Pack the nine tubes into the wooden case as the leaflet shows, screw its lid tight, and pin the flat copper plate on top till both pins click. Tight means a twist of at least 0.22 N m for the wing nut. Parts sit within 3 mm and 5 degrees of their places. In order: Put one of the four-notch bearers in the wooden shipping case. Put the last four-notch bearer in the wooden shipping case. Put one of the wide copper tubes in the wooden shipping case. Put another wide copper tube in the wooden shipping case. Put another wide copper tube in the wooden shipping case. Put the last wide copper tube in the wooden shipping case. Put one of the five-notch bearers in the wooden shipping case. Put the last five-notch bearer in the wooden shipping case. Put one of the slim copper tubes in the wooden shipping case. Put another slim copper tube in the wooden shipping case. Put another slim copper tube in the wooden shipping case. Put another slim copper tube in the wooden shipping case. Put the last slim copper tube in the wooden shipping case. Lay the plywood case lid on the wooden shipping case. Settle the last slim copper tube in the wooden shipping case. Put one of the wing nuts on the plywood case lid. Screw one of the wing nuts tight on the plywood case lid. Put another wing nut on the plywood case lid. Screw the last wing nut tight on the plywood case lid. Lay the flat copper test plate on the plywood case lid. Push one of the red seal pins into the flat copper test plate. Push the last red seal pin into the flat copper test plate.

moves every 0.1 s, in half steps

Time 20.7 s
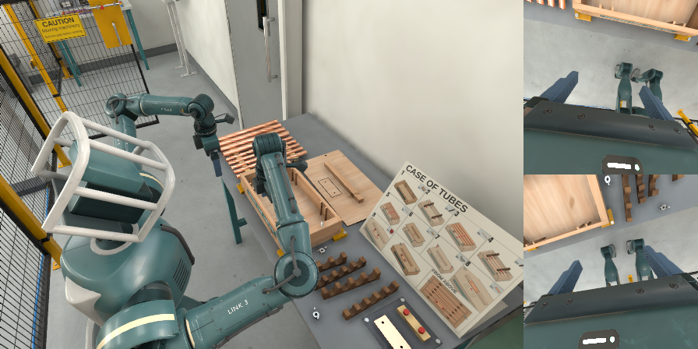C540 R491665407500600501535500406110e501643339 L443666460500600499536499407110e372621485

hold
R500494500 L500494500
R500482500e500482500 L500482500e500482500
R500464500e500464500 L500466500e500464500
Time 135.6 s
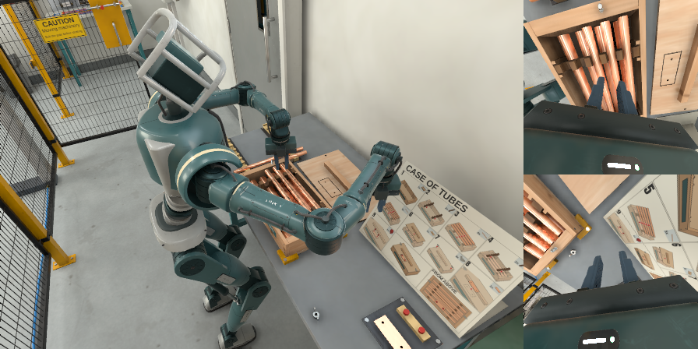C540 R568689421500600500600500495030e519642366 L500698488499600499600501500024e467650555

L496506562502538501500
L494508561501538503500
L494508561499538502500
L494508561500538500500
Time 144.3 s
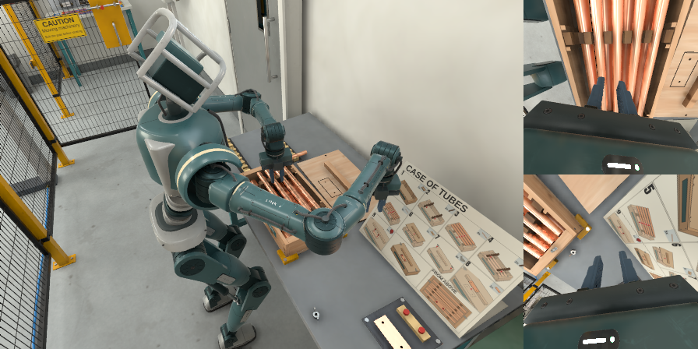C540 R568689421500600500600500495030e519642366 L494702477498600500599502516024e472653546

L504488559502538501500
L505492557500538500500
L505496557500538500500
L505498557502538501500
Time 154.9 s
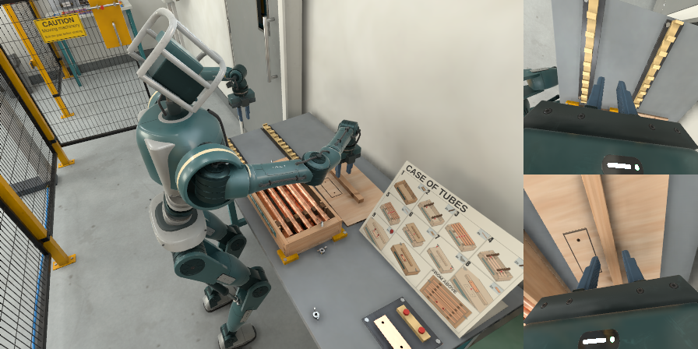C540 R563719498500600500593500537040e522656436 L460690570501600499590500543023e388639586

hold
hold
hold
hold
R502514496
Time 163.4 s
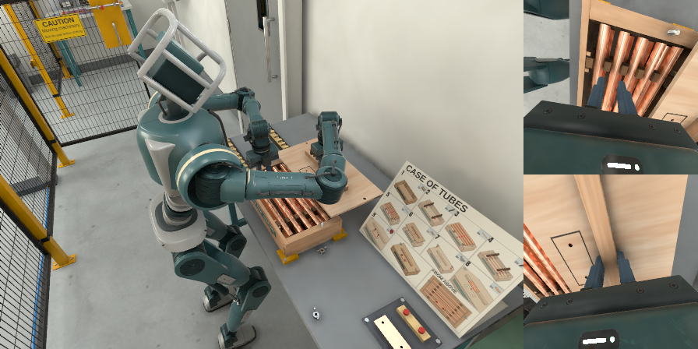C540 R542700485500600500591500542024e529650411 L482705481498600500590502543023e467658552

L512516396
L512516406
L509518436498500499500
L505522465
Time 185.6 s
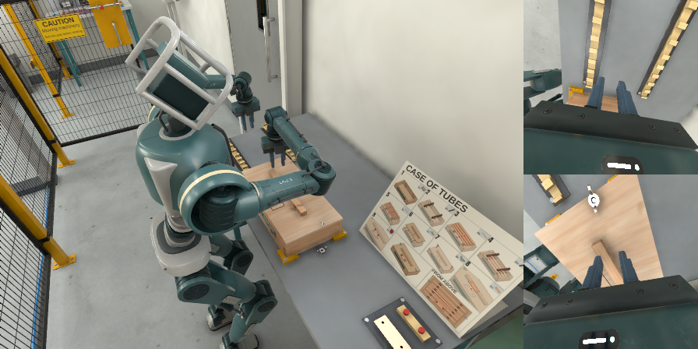C540 R498697491500600500598500518030e524654424 L466689548500600500590500544023e393639565

B496477500
B497482500
B498490500
hold
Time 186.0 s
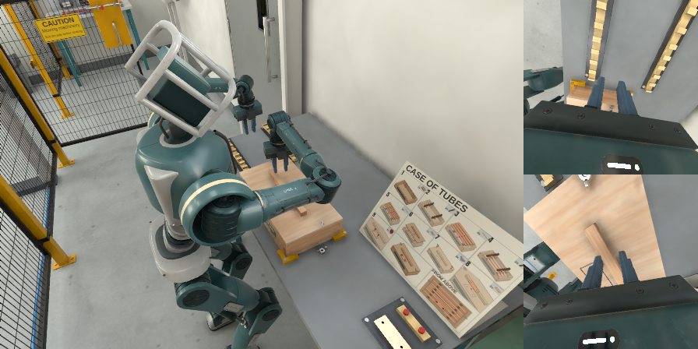C540 R499697484500600500598500518030e526654416 L468689541500600500590500544023e396639557

hold
hold
hold
hold
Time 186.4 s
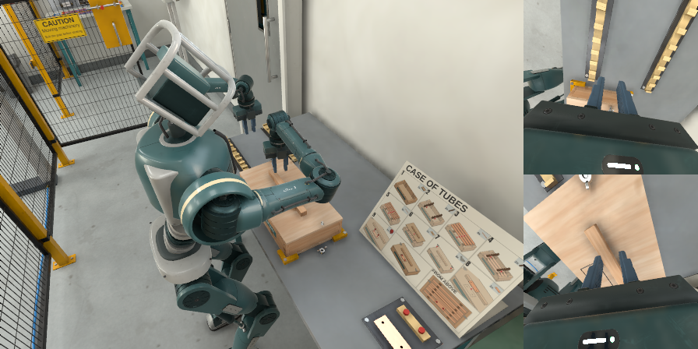C540 R499697485500600500598500518030e526654416 L468689542500600500590500544023e395639557

hold
R506500487500490500500
R512498475501478498500
R518498466502470496500
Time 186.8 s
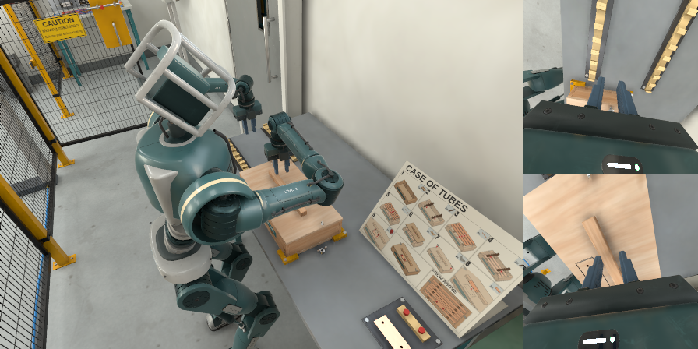C540 R501697481501600500596499528030e527654413 L468689542500600500590500544023e395639557

R520498461502464496500 L501500498500500500509
R521498459501462498500 L510504487500504500500
R521498459501464498500 L522508471500508500500
R521498459502464496500 L537514453500514500500
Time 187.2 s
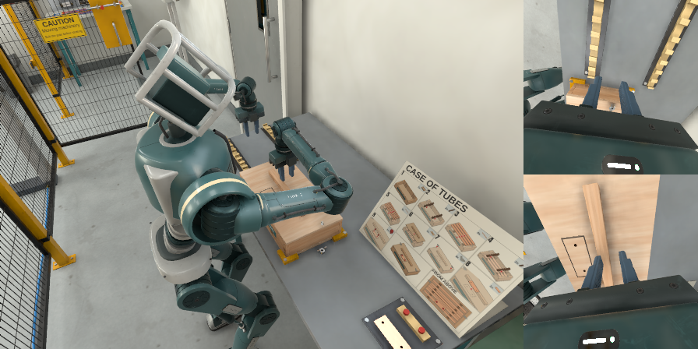C540 R505696472503600502584496554030e531653404 L471691537500600500592500540032e399640557

R521498459502462496500 L548518438500518500500
R521498459501462498500 L555520428500520500500
R519498458501464498500 L559522424500522500500
R518496460503464499500 L555522428500520500500
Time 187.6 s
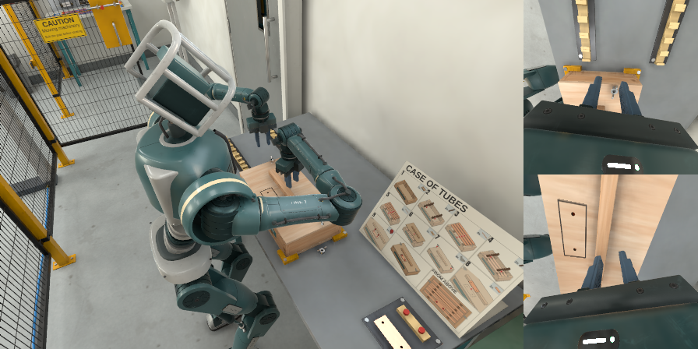C540 R510696463504600504566494575030e535652394 L483695522499600500597501525032e416645558

R520496461503462499500 L546522437501518498500
R520498461503464499500 L532524459501512498500
R518498460503464497500 L516524479
R518498460503462497500 L505514494
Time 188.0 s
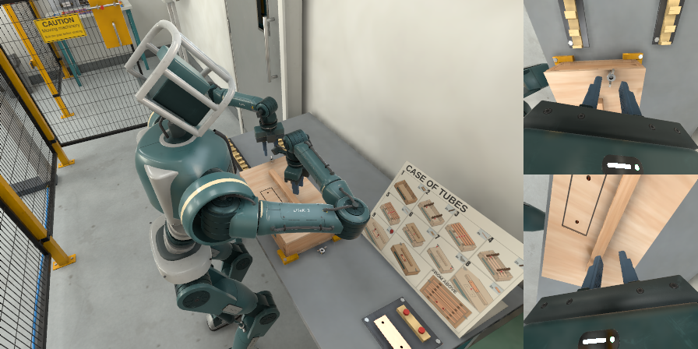C540 R513695456504600507546491589030e537651382 L489700515500600500598500518032e428649556

R518498460503462499500 L501504498
R518498460502464501500
R519498458503464499500 L500500500500502500500
R518498460504464500500
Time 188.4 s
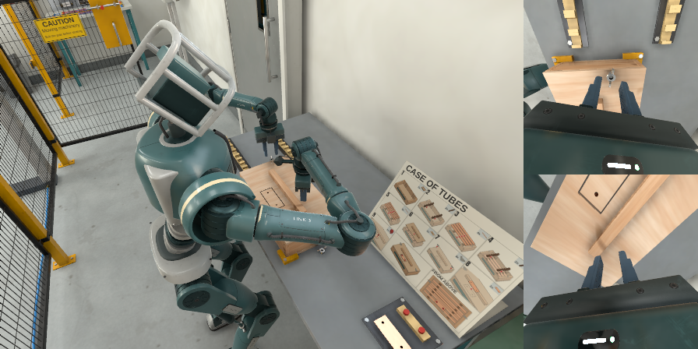C540 R518695446502599511516489598030e537651370 L489701514500600500598500518032e428649556

R518498460504464500500
R518496460503462499500
R518496460502462501500
R518498460504464502500
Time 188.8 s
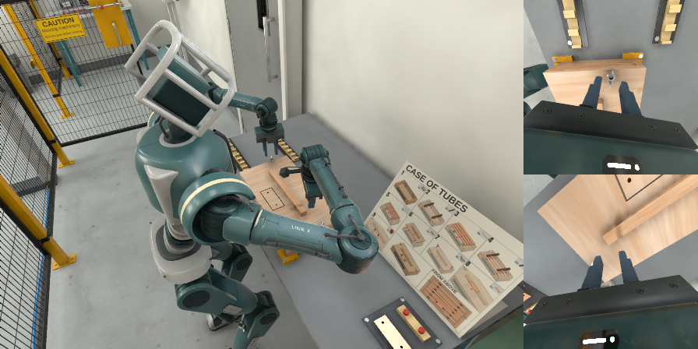C540 R522694437498599514488486598030e535650357 L489701514500600500598500518032e428649556

R519500458504464502500
R519502458502462501500
R518504460502462501500
R518508460504464502500
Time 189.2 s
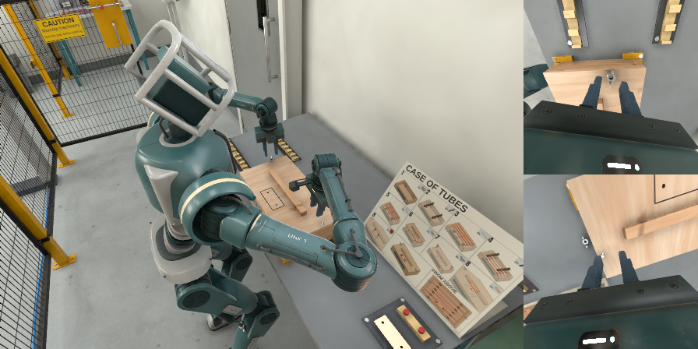C540 R526694428494599515461484591030e531649347 L489701514500600500598500518032e428649556

R516512459504464502500
R516520459504462502500e480492458
R516530459504462502500e479498464
R517548462504466502500e479508469
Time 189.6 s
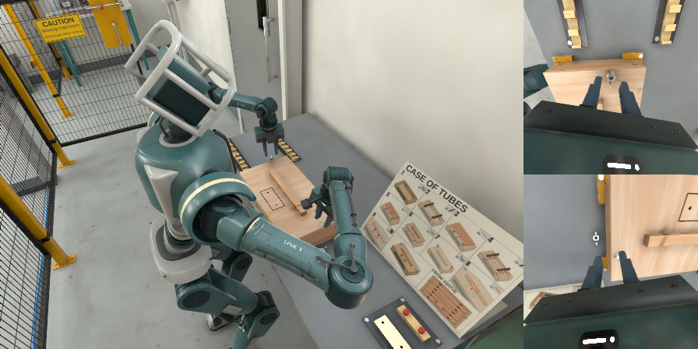C540 R530700419488598515438481576030e526648337 L489701514500600500598500518032e428649556

R514570465501470503500 Le499492502
R508584477501480503500
R502588490
R499570497
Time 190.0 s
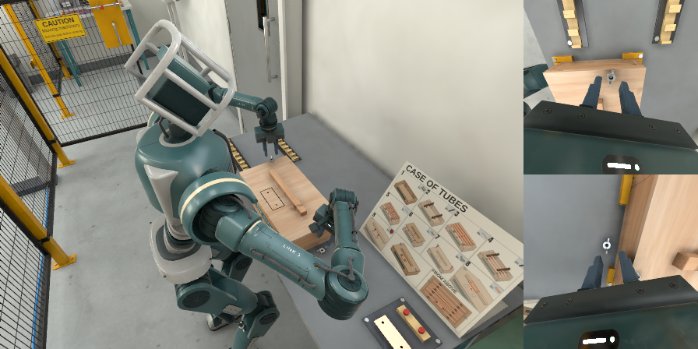C540 R531718415485598514430480568030e523653335 L489701514500600500598500518032e428648556

R500546500 L500500500
R500522500
hold
R499500502
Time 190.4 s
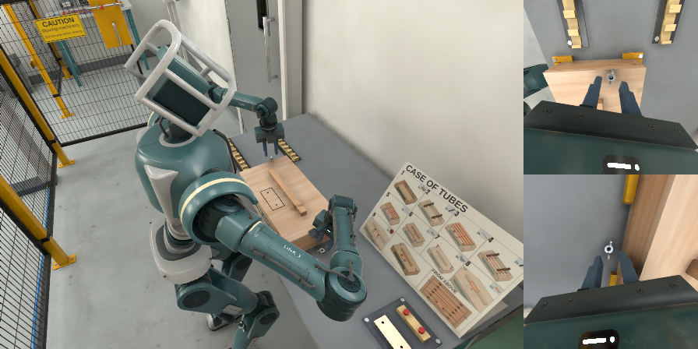C540 R532722415485598514430480568030e523655335 L489701514500600500598500518032e428648556

hold
hold
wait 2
R494510499500504500500 L500512500499498502500
R488524497501508498500 L503524499498496504500
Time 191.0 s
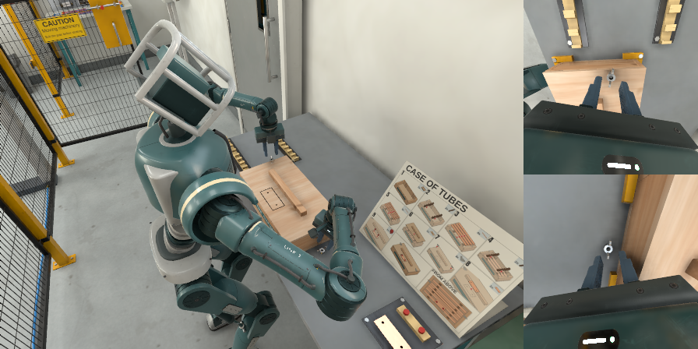C540 R531723415486598514430480569030e523656335 L489701514499600500598501518032e429648556

R490534498 L503532499
R496536498500504500500 L501532498
R500530500 L500528500
R500522500 L500520500498500499500
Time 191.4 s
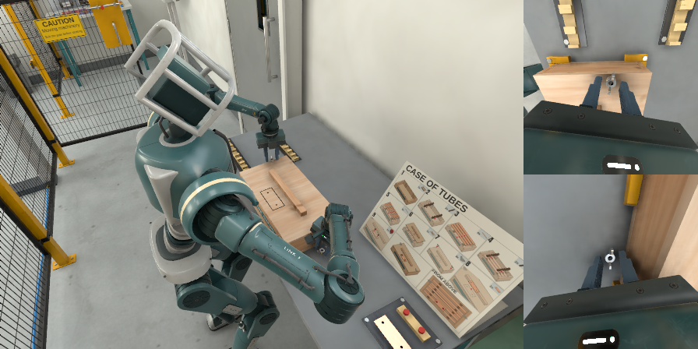C540 R530729415487598515433480571030e522658335 L489707514498600500598502519032e429651555

R500512500 L500510500
hold
hold
R500502500500500500479 L500500500500500500476
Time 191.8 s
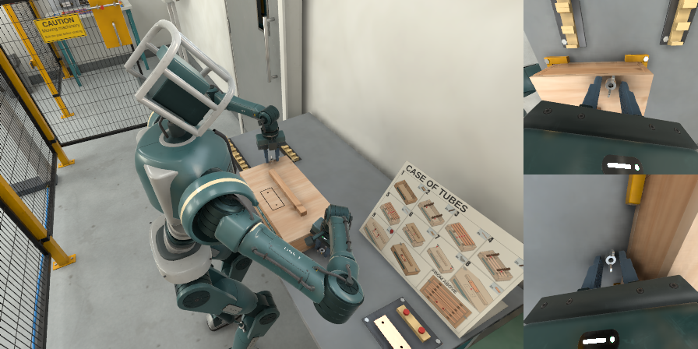C540 R530731415487598515433480571030e522659335 L489709514498600499598502519032e429652555

hold
hold
hold
hold
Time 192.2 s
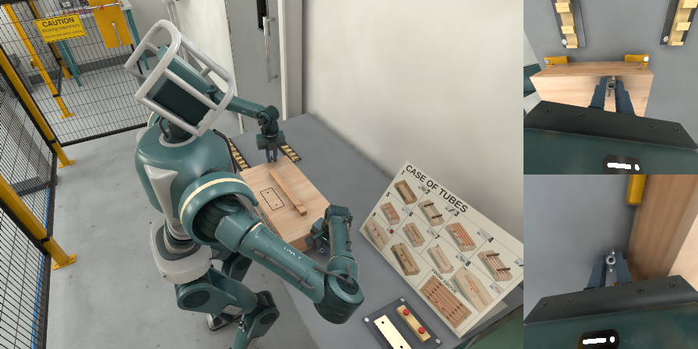C540 R530731415487598514433481571017e522659335 L489709514499600499598502519017e428652555

hold
hold
L500502500
L500504500
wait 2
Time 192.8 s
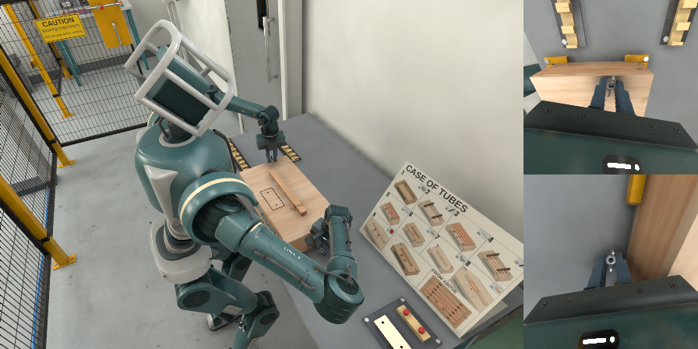C540 R530731415487598515433481571017e522659335 L489709514499600499598502519017e428652555

R497484501
R499460502
R502434501498500499500
R501412503
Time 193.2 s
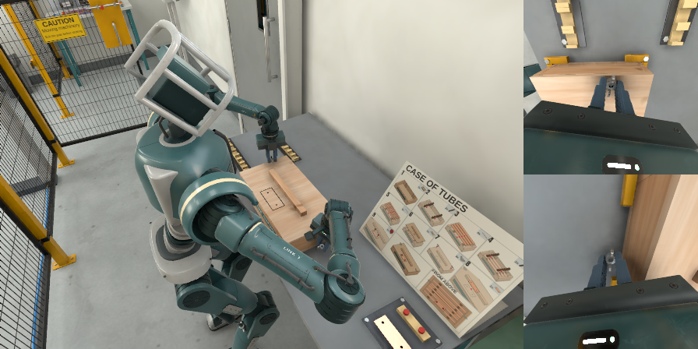C540 R530723415487598514433481571016e522656334 L489709514499600499598502519017e428652555

R499402506496500498500
R499402513494500495500
R496424529488500488500e533474544
R494454541481500483500
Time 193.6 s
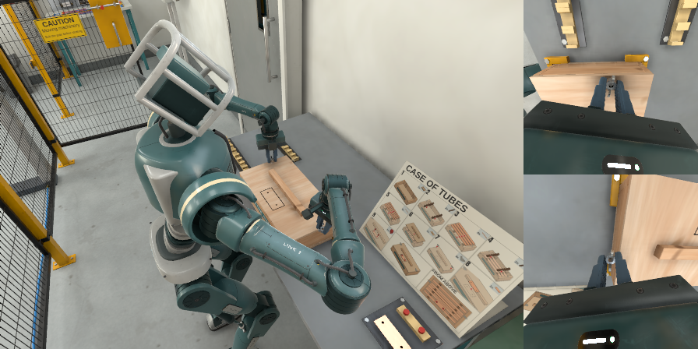C540 R529703418492599510432487572016e526650338 L489709514499600499598502519017e428652555

R495484540482500485500
R497500527487500490500
R499504513
hold
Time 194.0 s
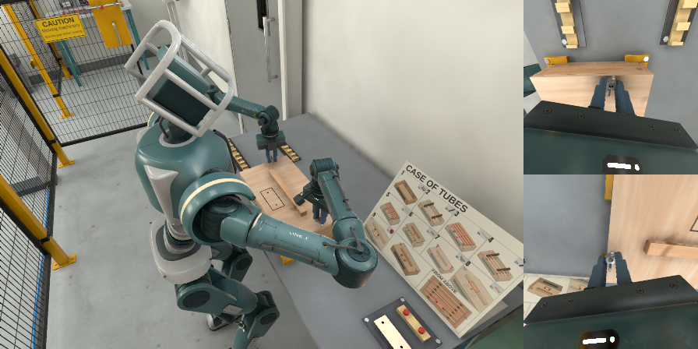C540 R528701424500600500431500573016e532650349 L489709514499600499598502519017e429652555

hold
R500502500
hold
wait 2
R509508509
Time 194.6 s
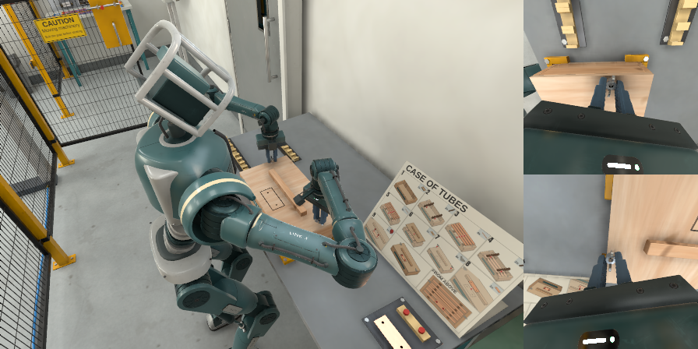C540 R528702424500600500432500573016e532650349 L489709514499600499598502519017e429652555

R519514517501500498500
R518516515
R509516509
R503514503
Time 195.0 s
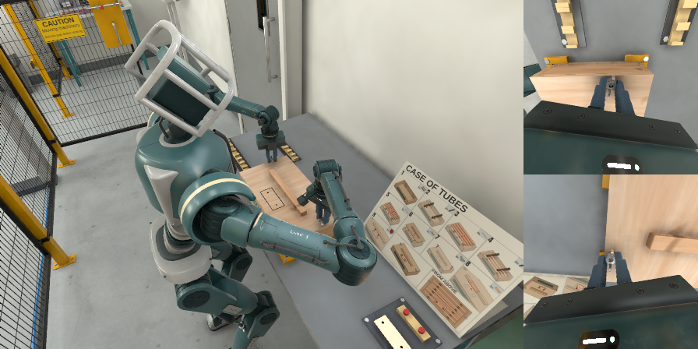C540 R531705427501600500432500573016e532651352 L489709514499600499598502519017e429652555

R500514500
R500516500
R502518501
hold
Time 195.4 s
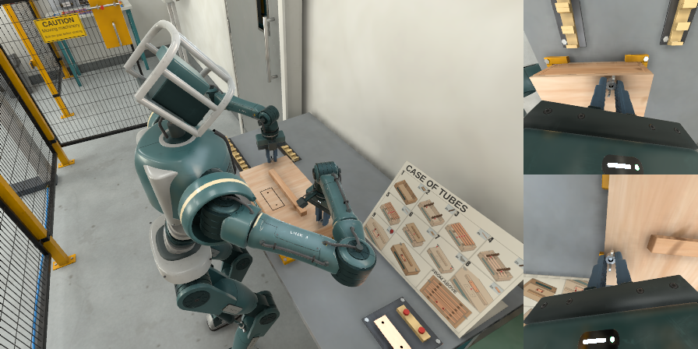C540 R531707427501600500431500573016e532652352 L489709514499600499598502519017e429652555

hold
L500504500499528502500
L500504500499556502500
L500504500499572502500
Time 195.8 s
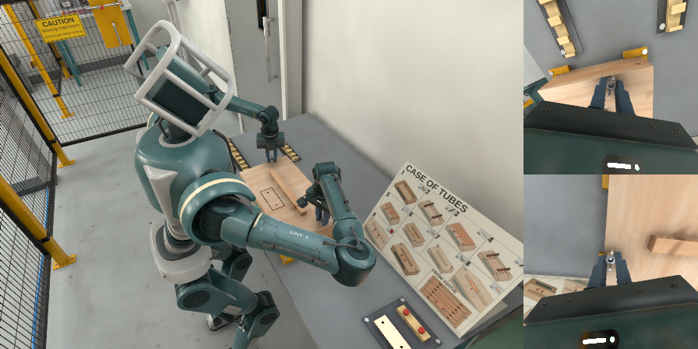C540 R531707427501600500431500573016e532652352 L489709514499600499600501493017e429652555

L500504500499582502500
L500504500499586502500
L502504501499586502500
L502504501499584502500
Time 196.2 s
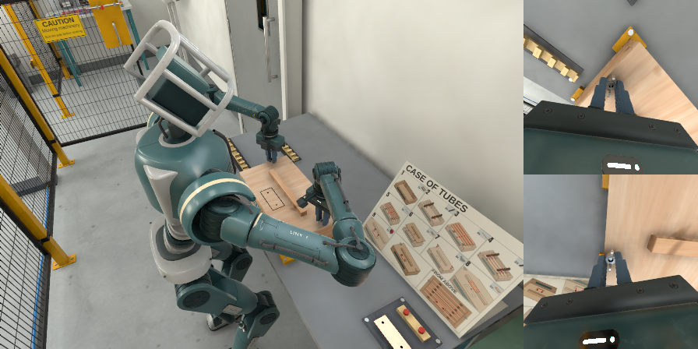C540 R531707427501600500431500573016e532652352 L489709514499600499577500436017e429651556

L503504499499584502500
L503504499499586502500
L503504499499586502500
L503504499499584502500
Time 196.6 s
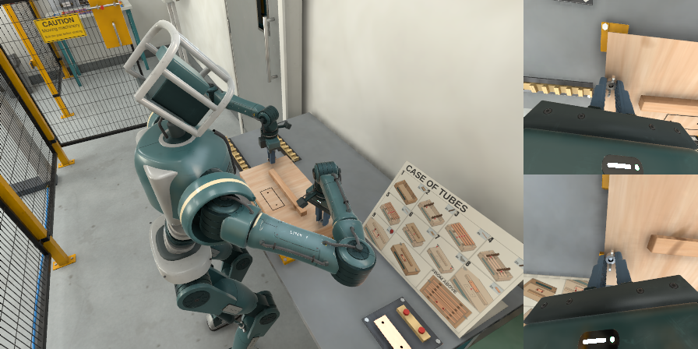C540 R531707427501600500431500573016e532652352 L489709514499600499532500405017e429650556

L503506499499570502529
L503504499499514502500e504494500
L503504499500454500500
L502500501501414498500
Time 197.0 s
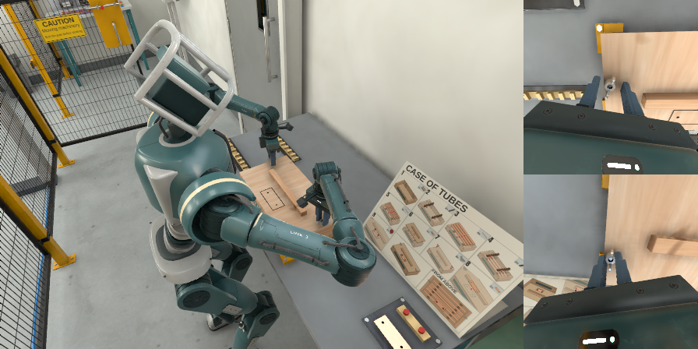C540 R531707427501600500431500573016e532652352 L489710514499600499528499404043e429649556

L500500500500396500500
L500500500500390500500
L503502499502388501500
L502502501503388499500e503502499
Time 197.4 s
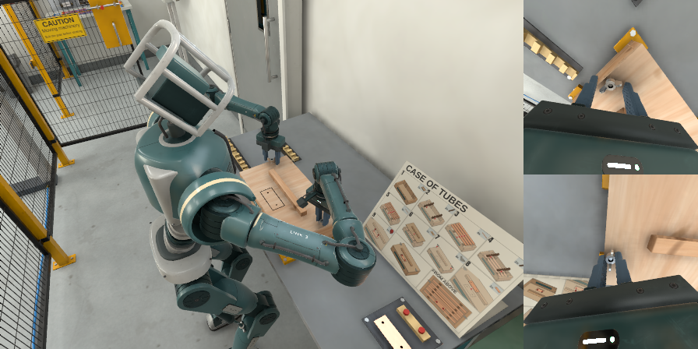C540 R531707427501600500431500573016e532652352 L489710514498600499585501447046e429651555

L502500501501390498500
L500500500501390498500
L500500500500388500500
L502502501500388500500
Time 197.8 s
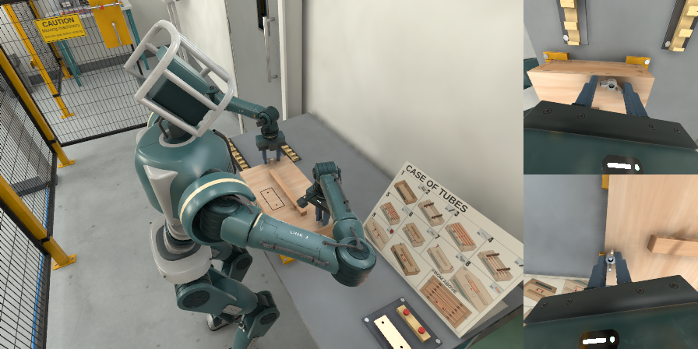C540 R531707427501600500431500573016e532652352 L489710514498600499593502537046e429652555

L502502501503390499500
L500502500503390499500e500502500
L502500501501390498463
L502500501500398500500
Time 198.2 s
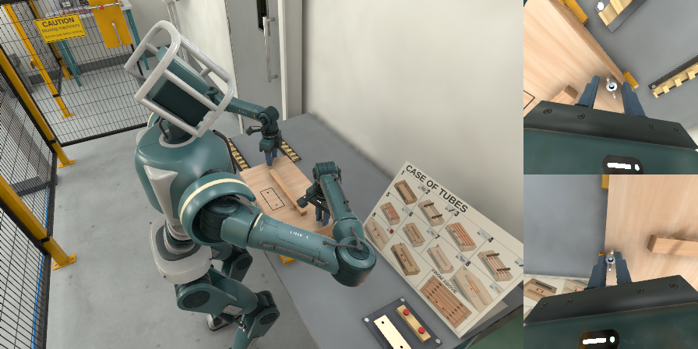C540 R531707427501600500431500573016e532652352 L489710514499600499536501593036e428654555

R502508501500506500500 L500500500500412500500
R502508501500528500500 L500500500500446500500
R502508501500556500500
R502508501500580500500
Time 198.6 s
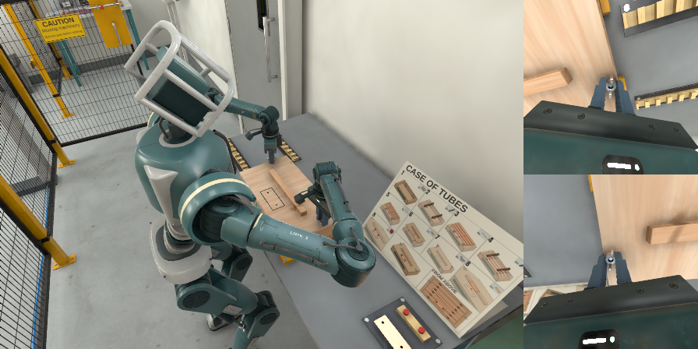C540 R531707427500600500455500589016e532653352 L489710515498600499504501600017e428655555

R502508501500596500500
R502508501500602500500
R502508501500604500500e498506499
R502508501500604500500
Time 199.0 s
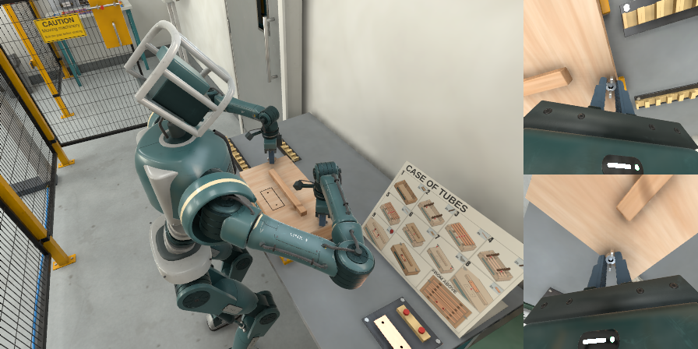C540 R531707427500600500528499596016e532655352 L489710515499600499504501600017e428655555

R502508501500604500500
R502508501500604500500
R503508499500604500500 L501502498500506500500
R503508499498604499500 L501502498499534502500
